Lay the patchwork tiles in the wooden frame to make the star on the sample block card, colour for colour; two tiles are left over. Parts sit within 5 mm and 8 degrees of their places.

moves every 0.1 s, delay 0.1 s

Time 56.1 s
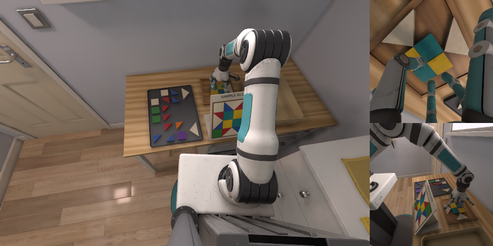C562 R552688417500600500400500492045t500470647i609464633m518524647r482525647l390464631e549563335

R448494467
R451495463500499501500
R453497460
R455498458500499500500
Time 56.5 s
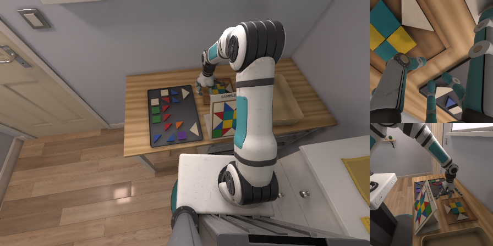C562 R529685403500600500400500491044t500470647i609464632m518524647r482524647l389464631e539554328

R458498456
R461499453499499501500
R464501450499498501500
R469503447
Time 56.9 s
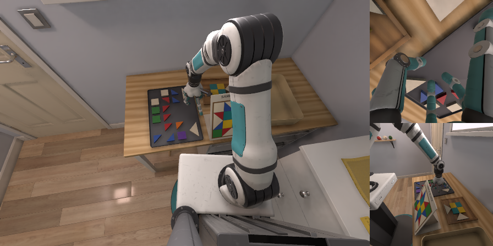C562 R510685385500600501401501490044t500470647i609464632m518524647r482524647l389464631e530547319

R475504444
R486505442500499501500
R501507442500498501500
R518509449499498500500
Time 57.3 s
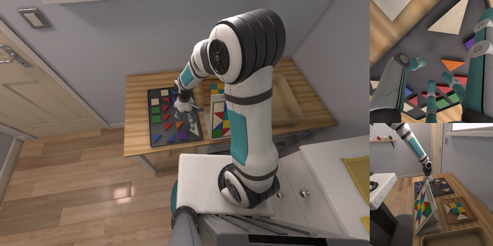C562 R499687361500600501401500488044t500470647i609464632m518524647r482524647l389464631e525541308

R532510465499498500500
R535510480
R527510491
R516508496
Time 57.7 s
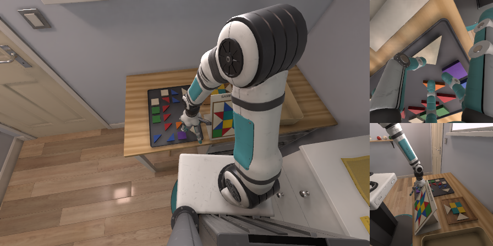C562 R510692346500600500401500486044t500470647i609464632m518525647r482524647l389464631e529538304

R507504499
R503500499500499500500
R501499499
hold
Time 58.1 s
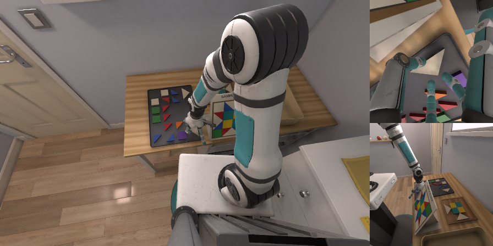C562 R514694345500600500401500485044t500470647i609464632m518525647r482524647l389464631e530538306

R500501500
R500504500
R501506499
R501507499
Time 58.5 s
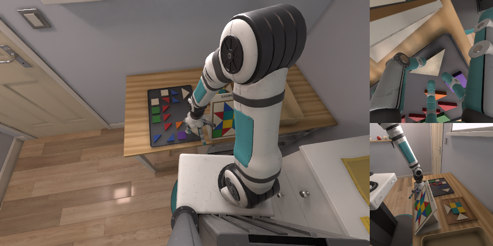C562 R514695345500600500401500485044t500470647i609464632m518525647r482524647l389464631e529539307

R501507499
R501505500
R501503500t500503500m498497500r502497500l498499498
Rt500505500m496495500r503496500
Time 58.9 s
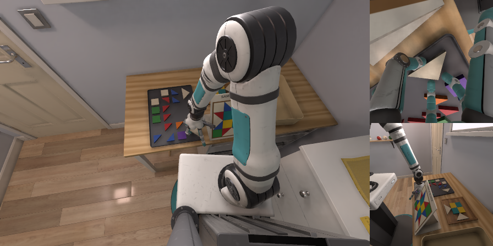C562 R514698345500600500401500485044t500470647i609464632m518525647r482524647l389464631e528541310

Rt500505500r503496500
R500500499m496495500r504495500
Rt500502499i503499497m498498499r502498499
R501500499i502500498l500500499
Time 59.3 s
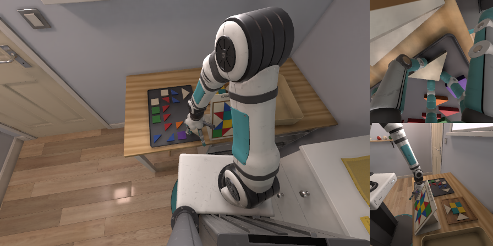C562 R513699345500600500401500485037t500473648i609464632m516521648r485521648l389464631e528541310

Ri501500499m499499498r501499498l501500500
R501499499
R501496499
R501492499
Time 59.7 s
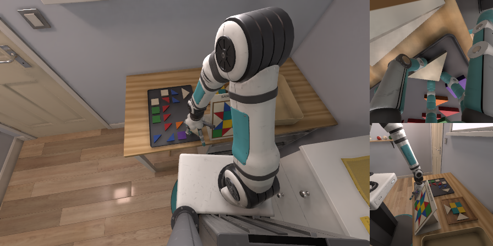C562 R514698345500600500401500485038t500473647i608465634m516522647r484521647l393465635e528541310

R501488499
R500486500500502500500
R499488504500506500500i502499498l496499497
R497490510500513500500
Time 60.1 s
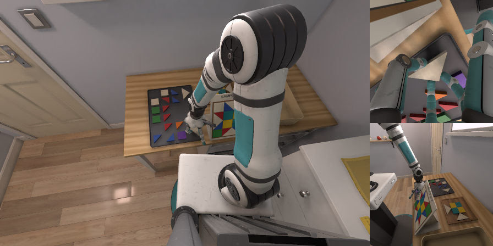C562 R514694345500600500401500486038t500473647i608465634m516522647r484521647l394465635e530539307

R496489519500524500500
R496489527500534500500
R498489534500542500500
R502490537500546500500
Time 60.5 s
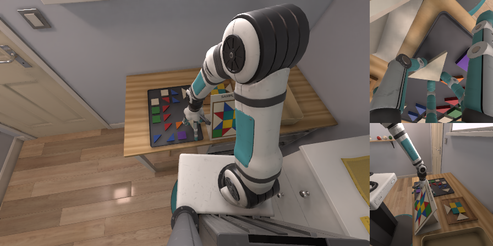C562 R512690353500600500402500519038t500473647i607465634m516522647r484521647l391465633e530538307

R505492538500548500500
R508494539501548500500
R511495539501548500500
R514497538501548500500
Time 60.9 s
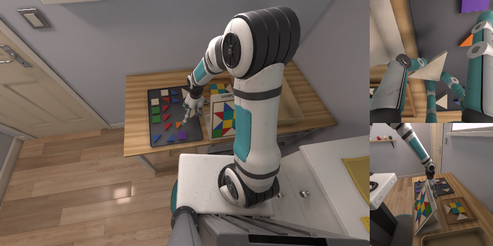C562 R514687372500600500445500583038t500473647i607465634m516522647r484521647l391465633e532542312

R516499538500549500500
R517500539501549500500
R518501538501548500500
R519502537501548500500
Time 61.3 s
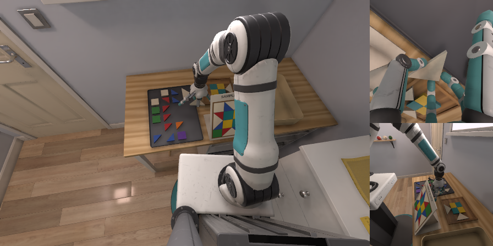C562 R521687388500600500514500599038t500473647i607465634m516522647r484521647l391465633e535547320

R521503537501548500500
R521505537501548500500
R521506537500548500500
R521507535500546500500
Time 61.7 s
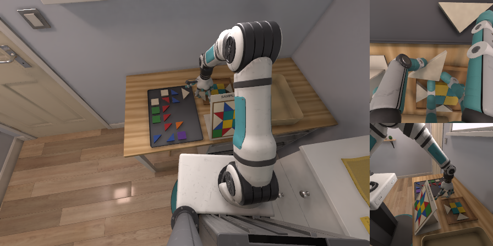C562 R529689405500600500576500565038t500473647i607465634m516522647r484521647l391465633e538555329

R520507531501541500500
R515507524501533500500
R510506515501523500500
R506505508501513500500
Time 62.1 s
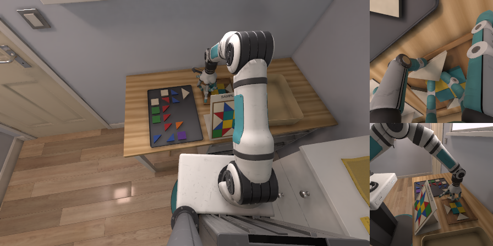C562 R536692417500600499599500515038t500473647i607465634m516522647r484521647l391465633e542565337

R503502503
hold
R501499499
hold
hold
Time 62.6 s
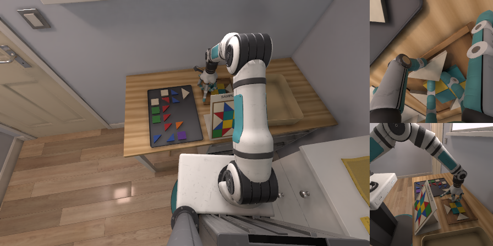C562 R537694419500600500600500507038t500473647i607465634m516522647r484521647l391465633e542567338

hold
hold
R501498499
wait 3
R500501499500500498500
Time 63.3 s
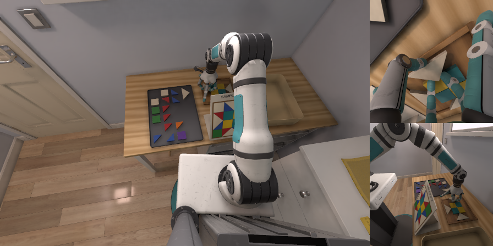C562 R537693419500600500600500507038t500473647i607465634m516522647r484521647l391465633e543567338

R500502499500500496500
R499502499500500495500
R499502499501500494500
R499503499501500495500
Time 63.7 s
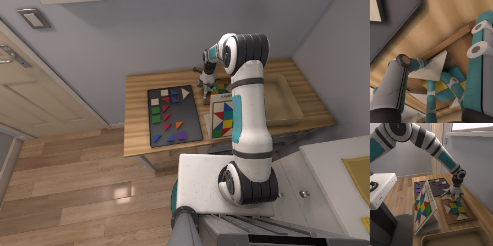C562 R537694419505600500600495507038t500473647i607465634m516522647r484521647l391465633e541568339

R499503499501500496500
hold
R500501499500500499500i502499498m499499500r501499500
Rt500501500i501500499m500499500r500499500
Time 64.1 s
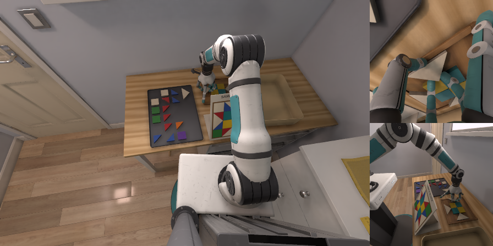C562 R537696419511599501599489507038t500473647i607465634m516522647r484521647l391465633e539569339

R501500499t500499500i501500500m500501500r500501500l499500500
hold
Rt500498500m501501500r499501500
Rt500498500i501500500m501501500r499501500l500500501
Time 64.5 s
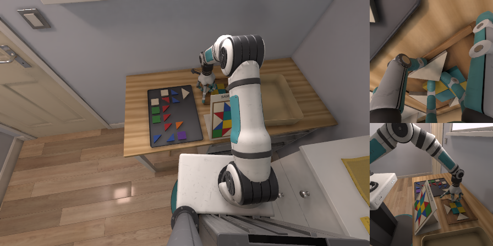C562 R537696419511599501599489507040t500472647i606465635m517523647r484522647l391465633e539569339

Rt500497500i498500502m501501500r499501500l502500502
Ri498500501l501500501
R501499499500500501500i499500500
R501497499500500503500i502500499l499500499
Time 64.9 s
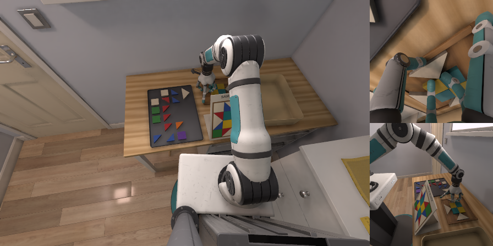C562 R537696419511599501599489507043t500470647i605466636m517524647r483523647l392465634e539569339

R502494499500500504500
R502491499500500505500i504499497r500501500l496499497
R500489499500500505500t500501500i504499497
R495485498499499505500i504498496
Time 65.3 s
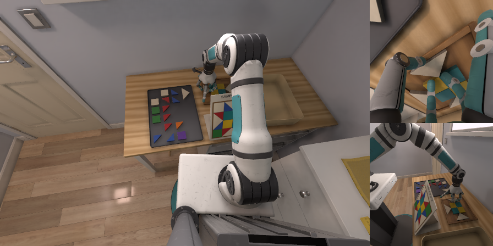C562 R537694419506600501600494507044t500469647i608465634m518524647r483523647l393465634e541568339

R486485497499498504500i503499497l496499497
R472488494500497503500i502499498
R459492492500495501500i504499496
R450496491500494500500i504499496
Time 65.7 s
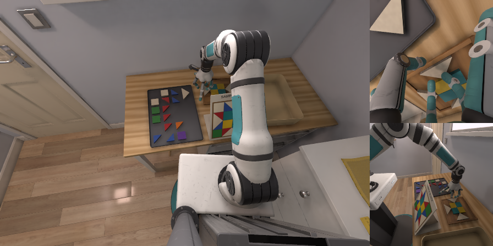C562 R528689417500600500599500511044t500470647i610464632m518524647r483524647l388464630e539565336

R448500491500494500500i502499498l498499498
R453504491500494500500i503499497l498499498
R462508492500495501500i503499497
R474512495500497501500i502500498
